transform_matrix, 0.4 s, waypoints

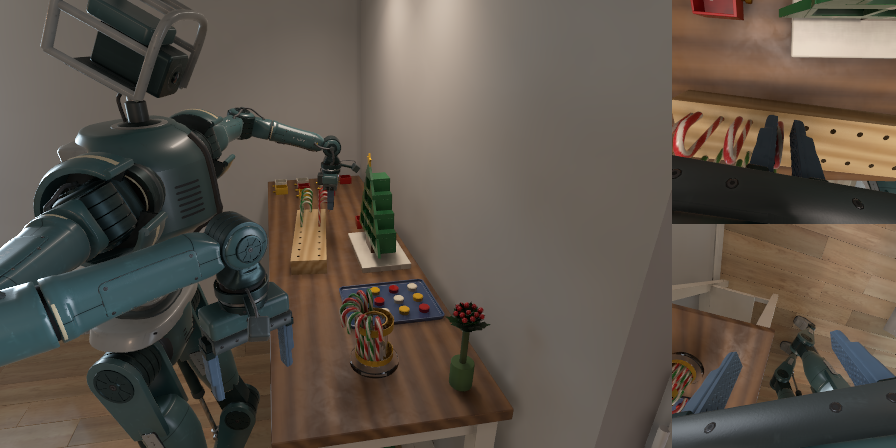R 301 -344 240, 0 0 -100, -77 -64 0, 96. L 343 597 129, -4 0 -100, -1 -100 0, 15. Base. Camera 458 -819 679, -6 91 -40, 100 6 -3
right matrix: 0.642 -0.767 0.004 0.301 -0.767 -0.642 0.001 -0.344 0.002 -0.004 -1.000 0.240; gripper: 0.096
left matrix: 0.999 -0.013 -0.041 0.343 -0.013 -1.000 0.003 0.597 -0.041 -0.002 -0.999 0.129; gripper: 0.015
base: 0.000 0.000 0.000

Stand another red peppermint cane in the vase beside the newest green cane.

right matrix: 0.642 -0.767 0.005 0.302 -0.767 -0.642 0.000 -0.345 0.003 -0.004 -1.000 0.240
left matrix: 0.999 -0.015 -0.039 0.343 -0.014 -1.000 0.003 0.597 -0.039 -0.002 -0.999 0.133; gripper: 0.007
